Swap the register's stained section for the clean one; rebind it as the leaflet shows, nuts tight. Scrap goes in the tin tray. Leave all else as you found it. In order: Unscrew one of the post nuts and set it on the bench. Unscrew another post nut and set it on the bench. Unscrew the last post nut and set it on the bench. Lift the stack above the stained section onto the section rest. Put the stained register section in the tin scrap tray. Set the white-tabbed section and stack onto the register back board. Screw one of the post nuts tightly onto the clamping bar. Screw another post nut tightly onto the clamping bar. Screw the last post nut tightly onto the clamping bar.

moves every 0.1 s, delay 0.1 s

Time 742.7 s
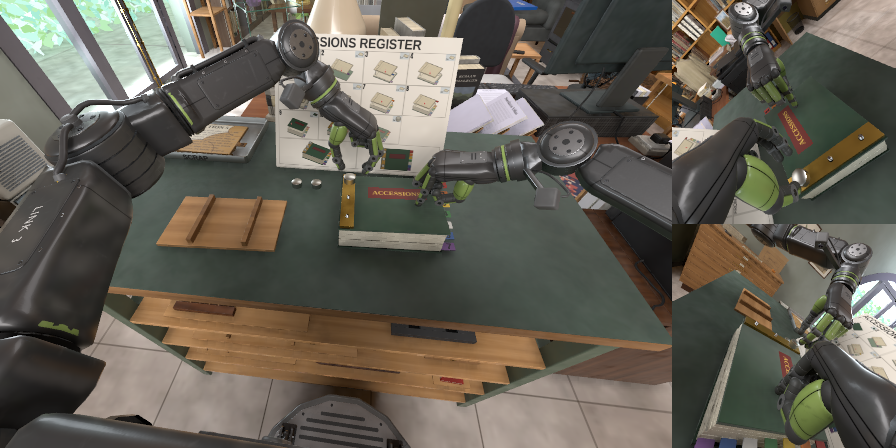C549 R539590346466593512412464531000t521544580i517552626m506544575r490540566l480534561e617557272 L505581363500600500401500513033t516478624i524429625m506430626r490460566l479461560e427546320 E507549

L496502501500528500500
L496504501500535500500
L496503501500536500500
L496503501500532500500
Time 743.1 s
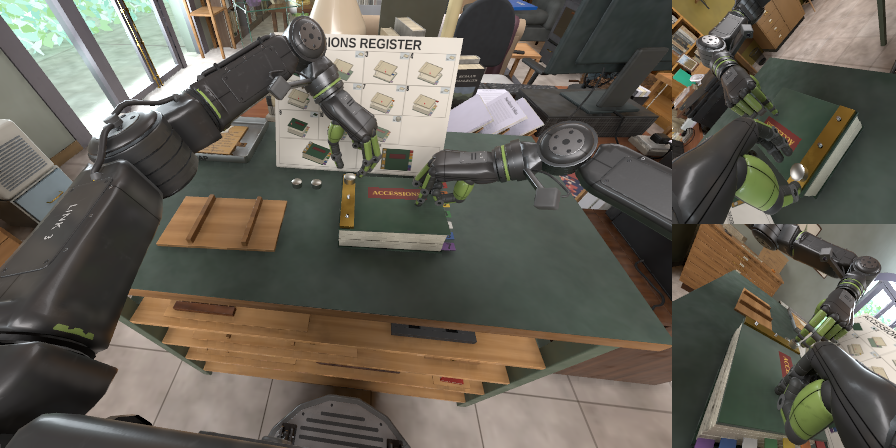C549 R539590346466593512412464531000t521544580i517552626m506544575r490540566l480534561e617557272 L503582363500600500418501557033t516478624i524429625m506430626r490460566l479461560e442547322 E507549

L497503501501527501500
L497504500501522501500
L498506499500513501500
L498509499
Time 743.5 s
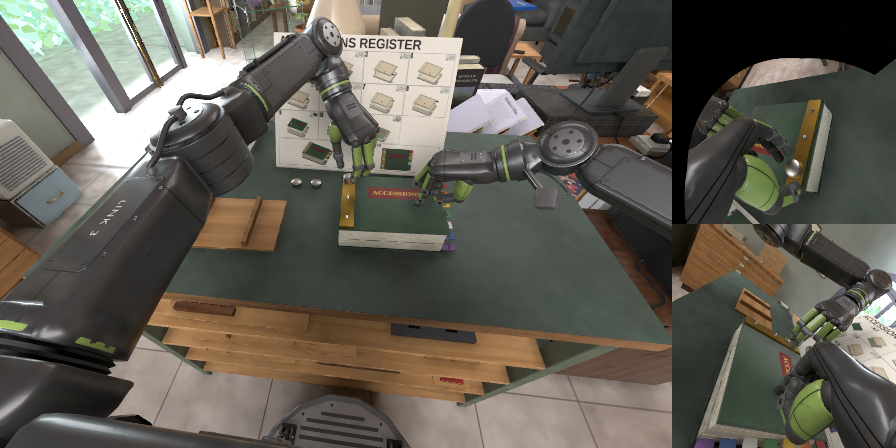C549 R539590346466593512412464531000t521544580i516552626m506544575r490540566l480534561e617557272 L502585363500600500439500580033t516478624i524429625m506430626r490460566l479461560e459544320 E507549

L498511500500501500500
L498510500
L500506499
hold
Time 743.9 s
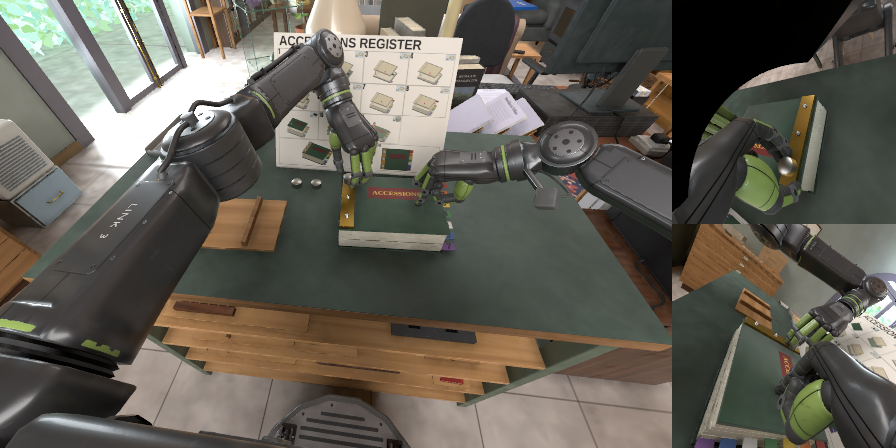C549 R539590346466593513412464531000t521544580i517552626m506544575r490540566l480534561e617557272 L502588363501600500440501580033t516478624i524430625m506429626r490460566l479461560e458546320 E507549

hold
hold
L499502500501498501500
L499502500501491501500i500498501
L499502500500484500500e463506504
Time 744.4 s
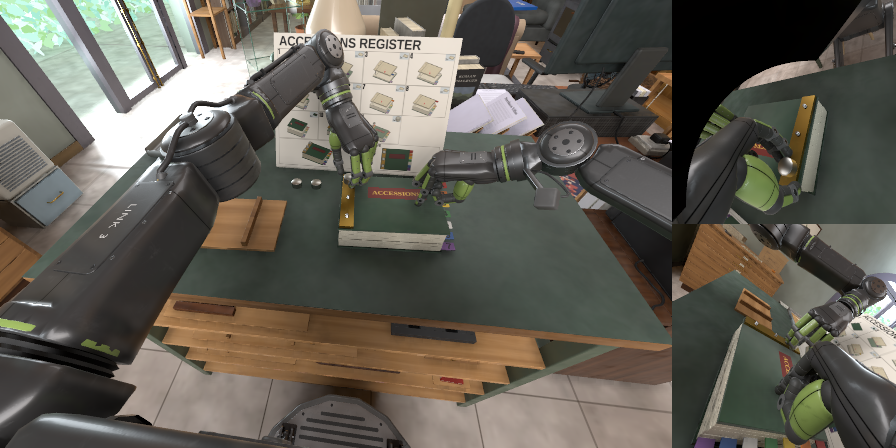C549 R539590346466593513412464531000t521544580i516552626m506544575r490540566l480534561e617557272 L502588363500600500438500579033t516478624i524431625m506429626r490460566l479461560e454547321 E507549

L499502500500474500500
L500501499500465500500i500497501
L500501498500459500500
L500501497500455500500i500496501
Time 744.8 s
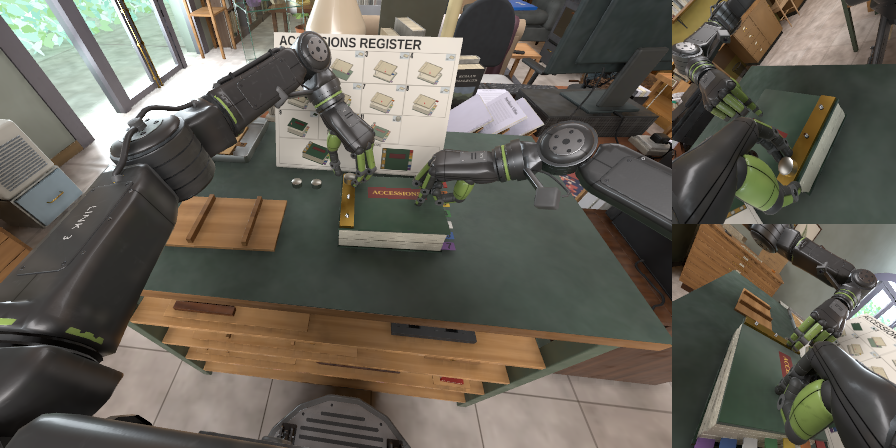C549 R539590346466593513412464531000t521544580i517552626m506544575r490540566l480534561e617557272 L502588363499600500412500547033t516478624i524431625m506429626r490460566l479461560e433550321 E507549

L501500497500452499500i500498500e450498490
L501498497501452499500i500501500
L501498497500462499500i500502499
L501498498500481498500
